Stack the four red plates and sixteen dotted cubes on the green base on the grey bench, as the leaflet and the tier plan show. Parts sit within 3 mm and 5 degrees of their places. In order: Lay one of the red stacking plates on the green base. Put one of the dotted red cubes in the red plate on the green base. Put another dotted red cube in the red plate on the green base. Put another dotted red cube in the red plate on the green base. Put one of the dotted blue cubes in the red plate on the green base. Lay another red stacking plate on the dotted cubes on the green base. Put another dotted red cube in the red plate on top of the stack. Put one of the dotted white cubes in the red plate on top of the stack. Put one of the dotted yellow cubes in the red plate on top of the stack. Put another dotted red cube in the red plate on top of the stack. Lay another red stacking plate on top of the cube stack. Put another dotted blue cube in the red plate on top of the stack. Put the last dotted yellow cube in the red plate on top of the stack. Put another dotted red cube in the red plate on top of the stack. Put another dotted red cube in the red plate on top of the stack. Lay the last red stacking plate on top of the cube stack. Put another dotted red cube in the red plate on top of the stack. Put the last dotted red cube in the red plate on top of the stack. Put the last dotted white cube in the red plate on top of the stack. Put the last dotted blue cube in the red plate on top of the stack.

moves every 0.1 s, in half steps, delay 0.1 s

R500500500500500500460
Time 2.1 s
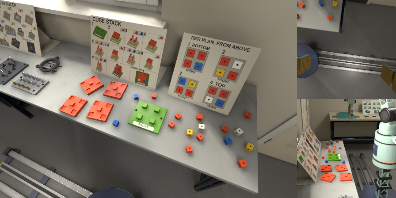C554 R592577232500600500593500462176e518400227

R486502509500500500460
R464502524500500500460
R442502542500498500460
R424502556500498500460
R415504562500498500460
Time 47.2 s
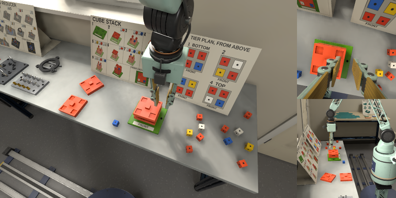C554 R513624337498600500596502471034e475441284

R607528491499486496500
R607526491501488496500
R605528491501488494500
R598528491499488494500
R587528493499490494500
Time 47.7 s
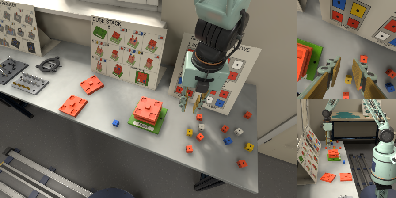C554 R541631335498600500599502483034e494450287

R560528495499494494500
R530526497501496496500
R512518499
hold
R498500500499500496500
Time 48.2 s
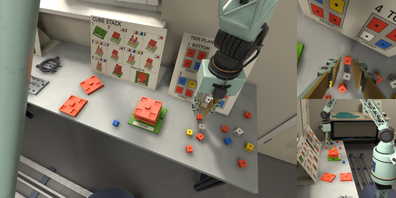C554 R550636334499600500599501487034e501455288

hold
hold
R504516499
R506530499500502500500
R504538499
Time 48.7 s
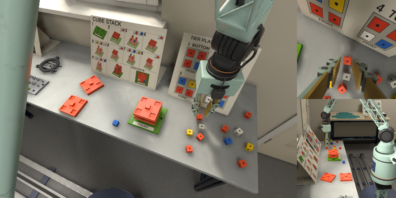C554 R550640334500600500599500486034e503456290

R500530500
R500522500
R500512500500500500479
R500504500
hold
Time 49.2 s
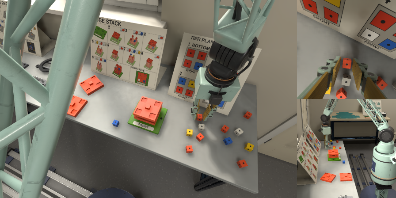C554 R550645334500600500599500486025e506460292

R500502500
hold
hold
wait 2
R494478501
R484454503502502500500
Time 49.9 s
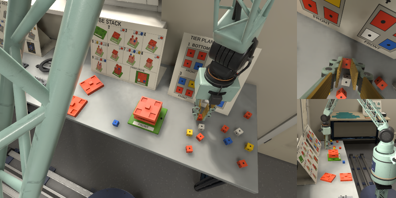C554 R550643334500600500599500486021e504458292

R459440509500506500500
R434444517500508500500
R412454519498508500500
R406464521498510502500
R405472523499510504500
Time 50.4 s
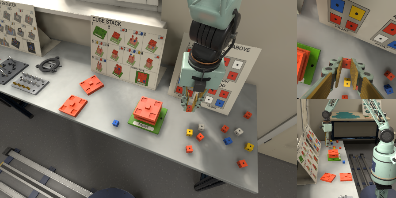C554 R532630339502600500598498478021e486447288

R403472524499510504500
R402474522501510504500
R402476522501510506500
R402478522501510506500
R405480523499510506500
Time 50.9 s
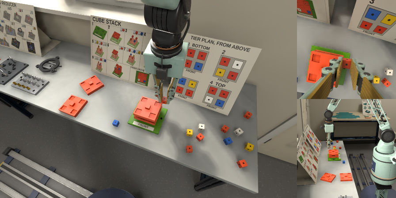C554 R505622345502600500595498469021e468441287

R410490520499510506500
R422504519499508506500
R450518513501506504500
R477526505
R492518500
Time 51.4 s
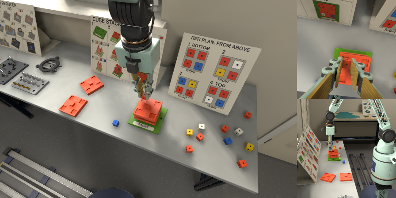C554 R488624349502600500593498462021e460440291

R498506500501500504500
hold
hold
R500508500
R502516502
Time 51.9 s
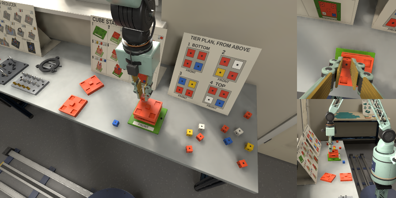C554 R488625349500600500593500462021e461441292

R502518502
R500512500
R500508500
R500506500
hold
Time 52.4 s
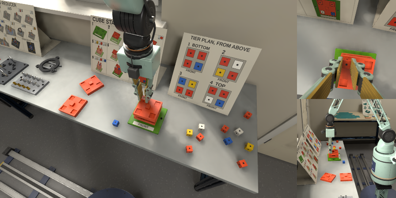C554 R488629349500600500593500462021e463443294

hold
hold
R500500500500500500512
hold
hold
hold
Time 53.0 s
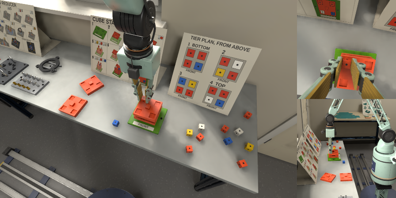C554 R488629349500600500593500462034e463443294

hold
hold
R500486500
R502460500
R519438492500498500500
R547436479500496500500
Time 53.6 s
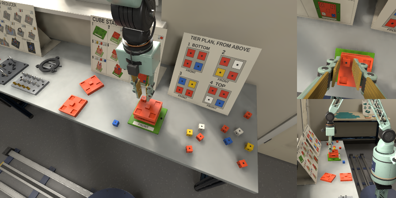C554 R489621349500600500593500463034e460439288

R573458468500494500503
R589494460498494500500
R599522458498494500500
R601534457498494498500
R599536456497494497500
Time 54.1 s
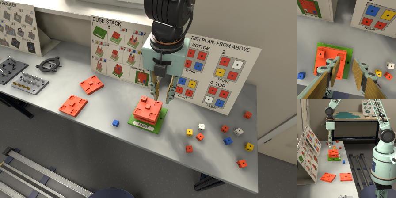C554 R513619338498600501595502468037e473439281

R599540456497494497500
R599538456499492496500
R597538456499492494500
R593540457499494494500
R587540460499494494500
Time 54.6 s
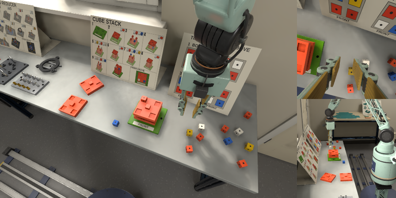C554 R539629327498600501597502475037e492447281

R571536468
R544532478497498495500
R524524489497498495500
hold
hold
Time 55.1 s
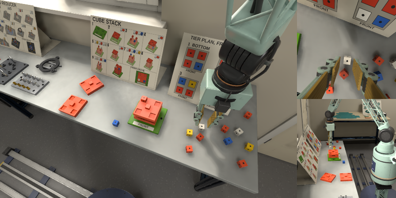C554 R550636322499600500597501477037e502452281

hold
R502518498
R502532498
R504538499
R502530500
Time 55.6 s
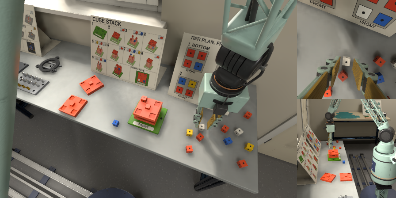C554 R550642321500600500597500477037e505455284

R500522500
R500512500500500500477
R500504498
hold
hold
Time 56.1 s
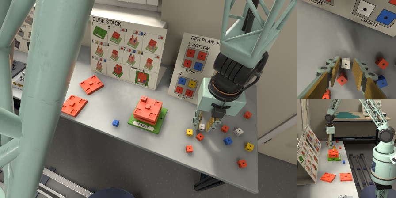C554 R550645321500600500597500477026e507457286

hold
hold
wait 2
R495480503
R485456507
R463442516500504500500
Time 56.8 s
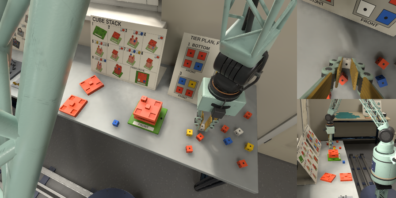C554 R550642322500600500597500477021e503454284

R441446527500506500500
R423454533500506500500
R416464539500508502500
R413474540501508504500
R411476540499508506500
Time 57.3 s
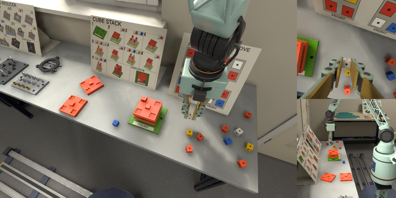C554 R531629330502600500596498471021e484445284

R411476540501508506500
R413480540501508504500
R420484536501506504500
R429490532501506506500
R450502523
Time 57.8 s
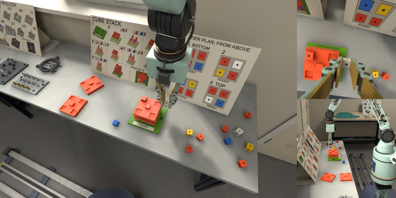C554 R508623341502600499593497464021e470441286

R470512513501502504500
R487510505
hold
hold
hold
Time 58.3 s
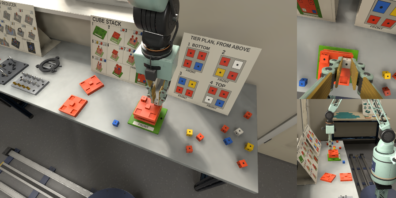C554 R502625343501600500593499463021e469441288

R500508500
R500516500
R502516502
R500512500
R500508500
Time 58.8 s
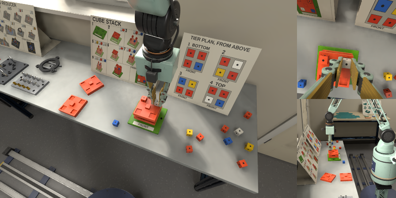C554 R503627343500600499593500463021e470443290

R500506500502500500500
hold
hold
hold
R500500500500500500512
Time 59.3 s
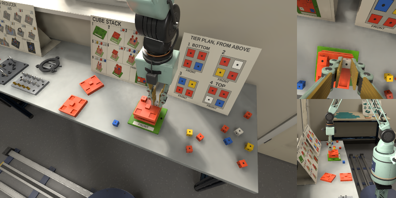C554 R503629343500600500593500463021e471443291

hold
hold
hold
R500486500
R500464500500502500500
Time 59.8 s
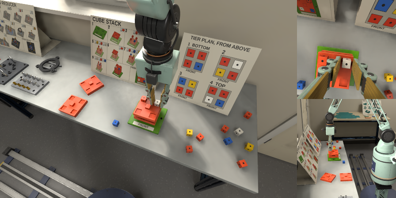C554 R503628343500600500593500463034e470442290

R507446494500510500500
R519444484498522500500
R528458477498530502503
R530480477500534502500
R532498477500536500500
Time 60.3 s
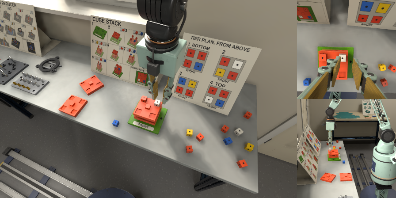C554 R507616340500600501585500447036e468437279

R531506475498536498500
R531512475498536498500
R531516475498536498500
R531518475500536498500
R531520475500534498500
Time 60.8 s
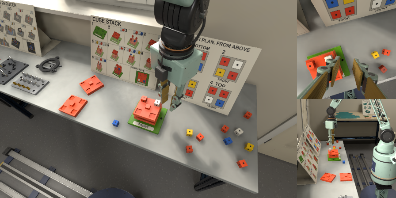C554 R515619333500600500561500421037e474438278

R531520475498534498500
R529522475498536498500
R529522475500536498500
R531520475500536498500
R531520475500536498500
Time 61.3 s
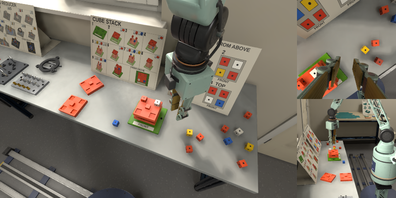C554 R524625326500600500531500405037e482441278

R531522475500534498500
R531524475498534498500
R532524477498536498500
R530524477500534498500
R526524478500530498500
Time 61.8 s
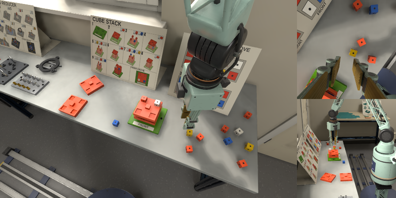C554 R532631319499600500497500400037e490445278

R520522481500524498500
R514520489500518498500
R508516492500510498500
hold
hold
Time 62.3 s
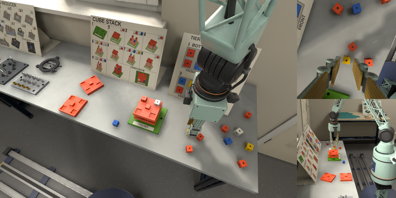C554 R537636315499600500479500402037e495447279

hold
hold
R500516500
R498530502
R498536502
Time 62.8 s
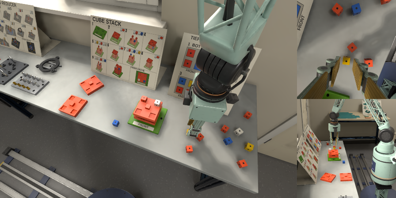C554 R537639315500600500480500402037e497449281

R498532498
R500522500
R500512500500498500477
hold
R500504500
